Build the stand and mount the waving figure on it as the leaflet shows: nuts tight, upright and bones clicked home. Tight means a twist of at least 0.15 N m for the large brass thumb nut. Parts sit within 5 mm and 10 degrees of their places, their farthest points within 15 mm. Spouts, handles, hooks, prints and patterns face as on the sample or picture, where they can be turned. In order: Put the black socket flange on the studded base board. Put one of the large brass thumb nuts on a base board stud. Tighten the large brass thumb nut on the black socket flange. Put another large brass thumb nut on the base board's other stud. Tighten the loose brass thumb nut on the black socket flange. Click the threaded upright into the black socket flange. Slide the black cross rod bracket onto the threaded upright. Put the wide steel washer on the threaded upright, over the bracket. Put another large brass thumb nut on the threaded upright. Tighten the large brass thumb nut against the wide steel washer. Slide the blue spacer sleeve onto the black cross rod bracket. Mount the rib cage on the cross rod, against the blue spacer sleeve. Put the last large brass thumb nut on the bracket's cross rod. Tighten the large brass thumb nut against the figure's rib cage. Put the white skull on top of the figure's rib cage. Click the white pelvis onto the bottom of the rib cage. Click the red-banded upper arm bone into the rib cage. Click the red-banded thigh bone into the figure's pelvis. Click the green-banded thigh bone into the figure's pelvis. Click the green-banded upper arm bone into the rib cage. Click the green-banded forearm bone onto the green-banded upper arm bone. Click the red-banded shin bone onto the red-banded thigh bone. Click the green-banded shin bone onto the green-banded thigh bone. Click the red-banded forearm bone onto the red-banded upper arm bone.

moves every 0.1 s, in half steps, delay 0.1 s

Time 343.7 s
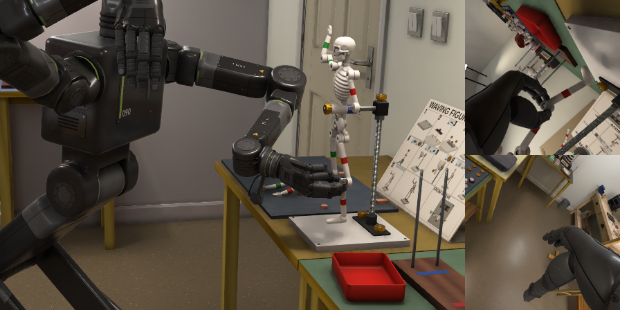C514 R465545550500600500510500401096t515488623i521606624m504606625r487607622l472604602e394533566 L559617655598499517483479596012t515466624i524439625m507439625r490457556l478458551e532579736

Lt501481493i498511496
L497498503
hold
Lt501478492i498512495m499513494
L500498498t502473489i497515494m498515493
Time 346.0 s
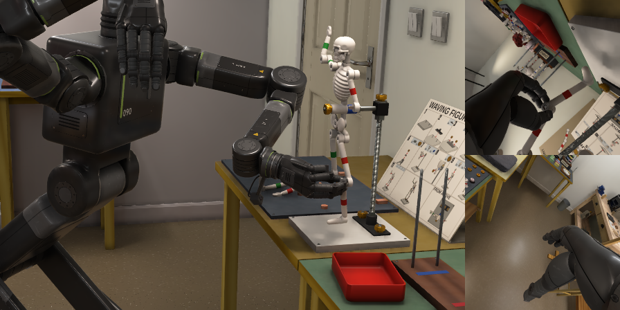C514 R465544550500600500510500401096t515488623i521606624m504606625r487607622l472604602e393534566 L559617653598499519481478596011t516470625i522442624m505444624r490457556l478458551e532579732

hold
L502486483
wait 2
L502488483
hold
L502486483
hold
L502486481
hold
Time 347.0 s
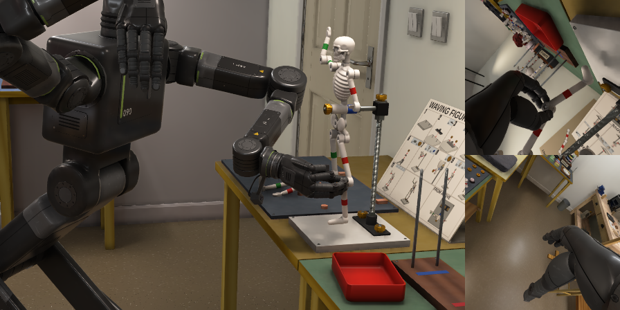C514 R465544550500600500510500401096t515488623i521606624m504606625r487607622l472604602e393534566 L560617652598499519481478596011t517469625i523442624m505445623r490457556l478458551e532578732

hold
hold
hold
hold
L495492497
L492496508t502468487i499511496m500509495
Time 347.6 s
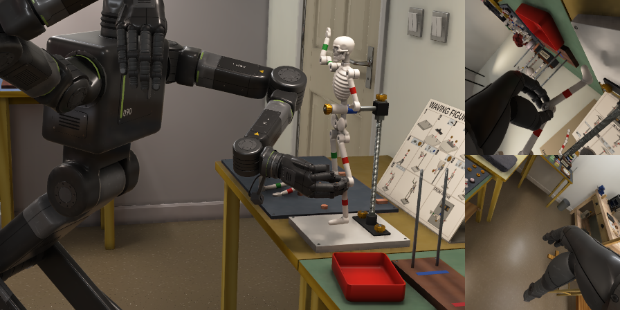C514 R465545550500600500510500401096t515488623i521606624m504606625r487607622l472604602e393534566 L559617652598499519481478596011t517469624i523441624m505444624r490457556l478458551e532578732

L493496508t500490497i499505498m500504498
Lt500502500i499501499m500501499
L494496501t500503500i499500499m500501499
Lt500503500m500500499
Lt500503500i500499500m500499499
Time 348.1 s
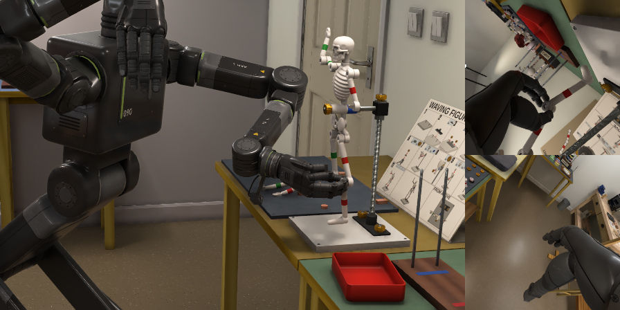C514 R465545550500600500510500400096t515488623i521606624m504606625r487607622l472604602e393534566 L559616652598498517483479596016t517471624i523438625m505442624r490457556l478458551e532578733

Lt500504500i499498500m500497499
Li499498499
L497498503t500504500i499496500m500495500r500501501l500501501
L482496500t499502500i500493500m501494501r500501502l500501504
L465488499502500502500t499502500i501493501m501493502r500502506l500501503
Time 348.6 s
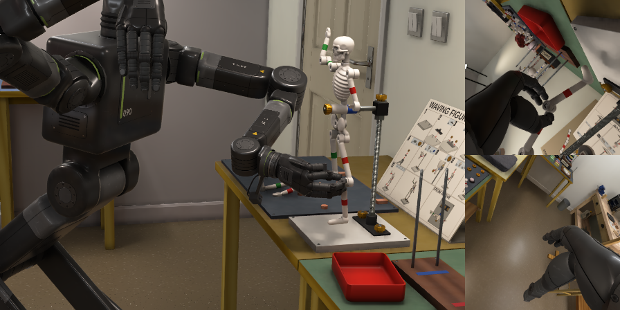C514 R465545550500600500510500401096t515488623i521606624m504606625r487607622l472604602e393533566 L558616653598498518483479596025t517476624i522434624m505437623r490458556l478459552e532579734

L457460499509500504500t499502500m501494502r500501504l501501505e502474481
L458428505515498505500t499501500i501500501m500496501r501503504l501501504e504450483
L457402518520496506500m500498500r500502503l501501504e507434492
L456392532524494507500r500501503e504430501
L460394540524494507500e504430507
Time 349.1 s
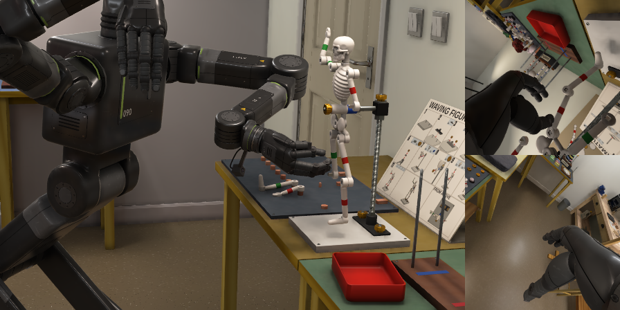C514 R465545550500600500510500401096t515488623i521606624m504606625r487607622l472604602e393533566 L546598655598500519482464592033t515477624i523430626m506430625r490461564l479461559e533567731

L466402540522494505500e499434506
L478418538517494504500r500499501e498444509
L486432532515494501500
L501456524510496500500r500499501
L514476517506496501500r500500501
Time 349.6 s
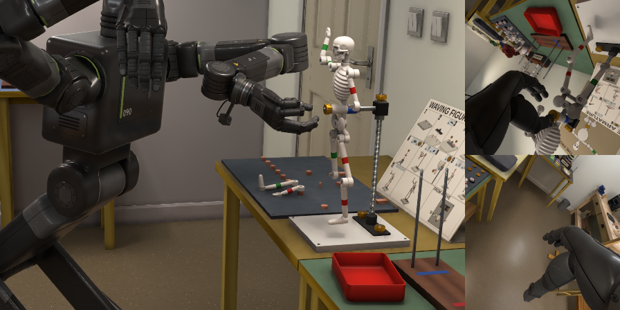C514 R465545550500600500510500401096t515488623i521606624m504606625r487607622l472604602e393533566 L541579664597500523480450584033t515477624i523430626m506430625r490460565l479461559e533554734

L515488511r500500501
hold
L500498502
hold
hold
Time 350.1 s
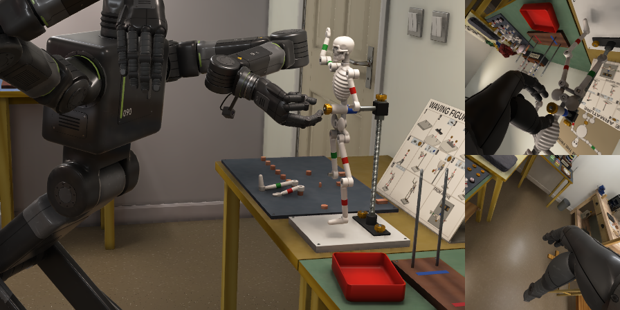C514 R465545550500600500510500401096t515488623i521606624m504606625r487607622l472604602e393533566 L543578665597500524479449584033t515477624i523430626m506430625r490460566l479461559e533553736

hold
L512500508
L525500511t500497500i500504500m500503500
L531500512t500491500i500506500m500508500
L529498510500502500500t500490500i500506500m500505500
L518498506t500495500i500506500m500505500
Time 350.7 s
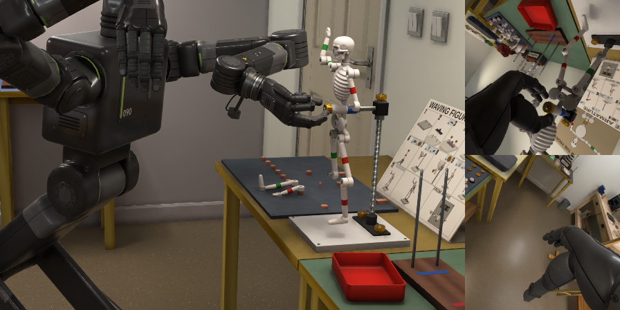C514 R465545550500600500510500401096t515488623i521606624m504606625r487607622l472604602e393533566 L548578666597500524479449584023t515472625i524434626m506435625r490460566l479461559e533553741

Lt500497499i500503499m500502499
Lt501483494i499508497m500508497r500499498l500500499
Lt503470487i498514494m499513493r500500497l500500497
Lt504466485i497516494m499515493r500500497l501500497
Lt504463482i497517493m499517492r500500497
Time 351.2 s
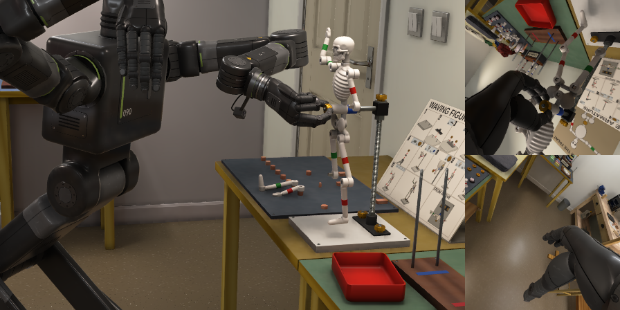C514 R465545550500600500510500401096t515488623i521606624m504606625r487607622l472604602e393533566 L550578667597500524480449584016t516469624i524438625m505438624r490460563l479461557e533553742

Lt504462481i497518493m500517492r500500497l501499498
L500496500r500500497l501499498
Lt503463481r500500497l500500498
Li497519492r500500497l500500498
L500498500502500500500
L500498500515500503500t502464482i496518493r500499498l500499498
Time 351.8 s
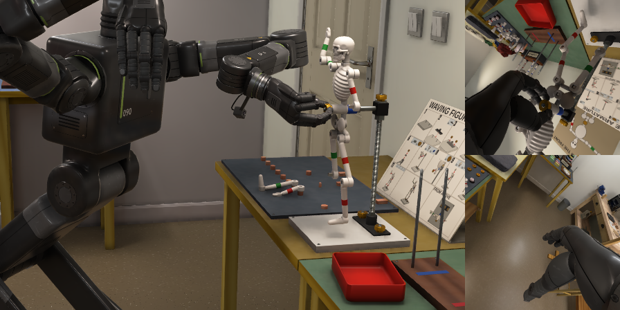C514 R465545550500600500510500401096t515488623i521606624m504606625r487607622l472604602e393533566 L550578667597500524480449583015t517468624i525438625m505438624r490460559l479460553e533553741

L500498500528500508500
L500498500535500511500t501465483
L500496500537500510500i498518493r499499499l500499499
L500498500539500510500
L498498502539500510500t498465482m500514493r499499499
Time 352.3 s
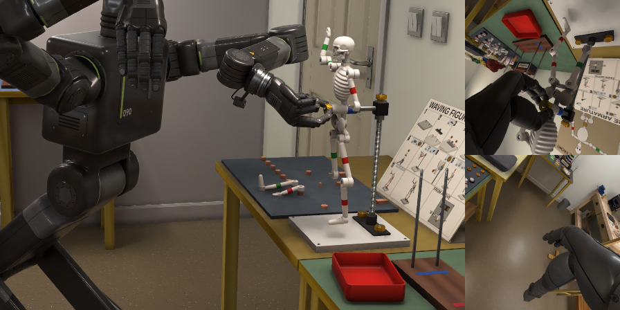C514 R465545550500600500510500401096t515488623i521606624m504606625r487607622l472604602e393533566 L550578666597500524484428567015t519468624i523437625m505439624r490459557l478459551e532548737

L498500502539500510500e492472475
L498500502535500509500t496466483r500498499e491468475
L498500502522500505500
hold
L498500502502500502500t493467483m501512494
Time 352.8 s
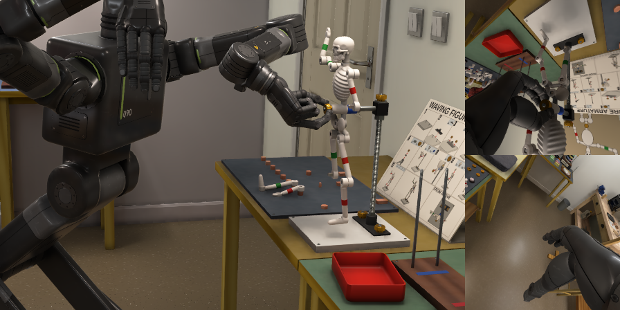C514 R465545550500600500510500401096t515488623i521606624m504606625r487607622l472604602e394534566 L550578666597500524488412546014t521467623i523437625m504441623r490457556l478458551e531543733

hold
L498500502504500501500e497490495
L498500502515500505500t492466483e493476487
L498500502528500508500e485462479
L498500502537500508500e479452470
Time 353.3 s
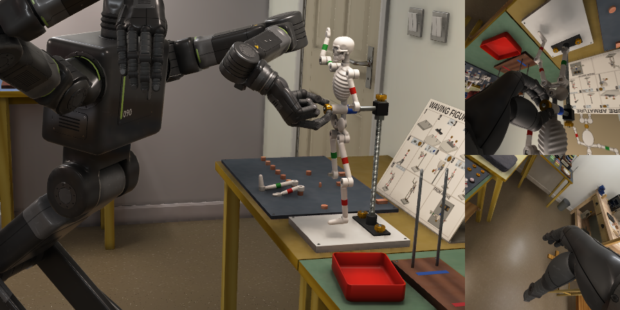C514 R465545550500600500510500401096t515488623i521606624m504606625r487607622l472604602e394534566 L550578666597500524490410542014t521468623i523437625m505441623r490457556l478458551e530541732

L498500502537500508500t490466483i498520492e479456470
L499500504522500507500
L499500504509500504500
L499498504500500500500
Lt488466483i497517493
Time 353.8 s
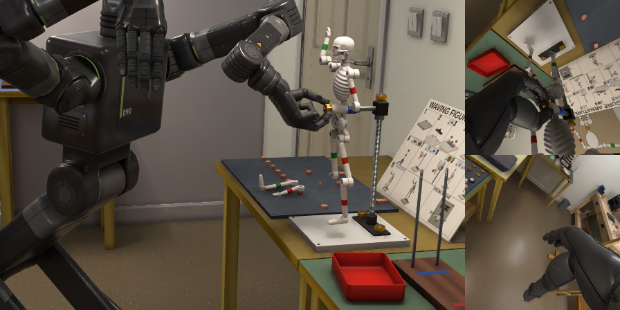C514 R465545550500600500510500401096t515488623i521606624m504606625r487607622l472604602e393533566 L550578666597500524495402521013t521467623i524438625m504440623r490457556l478458551e526533727

hold
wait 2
Lt491468485i496516494
Lt495484494i498508497m501507497
Lt501500500i501500500m500501500
Lt500501500i500499500m500499500
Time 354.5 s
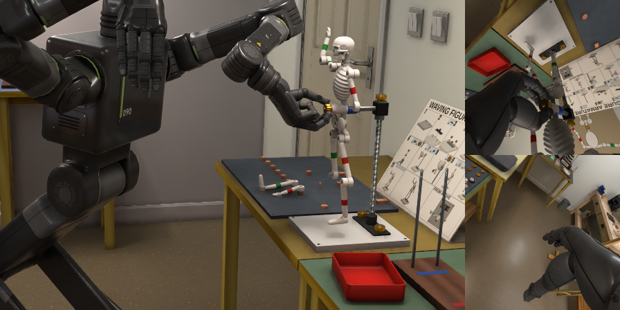C514 R465545550500600500510500401096t515488623i521606624m504606625r487607622l472604602e393533566 L550578666597500524495403522014t520468623i525438625m504439624r490457556l478458551e526533727

Lt499501500i500499500m500498500
R499496504 Lt498501500i500498500m500497500
Lt498502500i500497500m500497500
Lt496507500i499494500m501492501r500501502l500501501
Lt495508500m502491501r500502506l501502505
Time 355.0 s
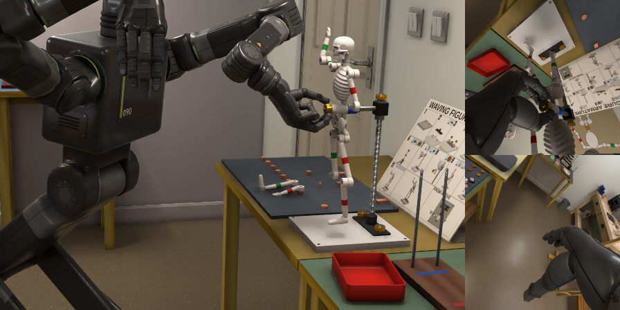C514 R465545550500600500510500401096t515488623i521606624m504606625r487607622l472604602e393533566 L550578666597500524495402521021t520471624i525434625m504435624r490457556l478458551e526533727

Lt496505500m502495501r500502504l500501504
Li499499500m501500500r500503504l500501503
Lr500502504l500500502
hold
Ll501500502
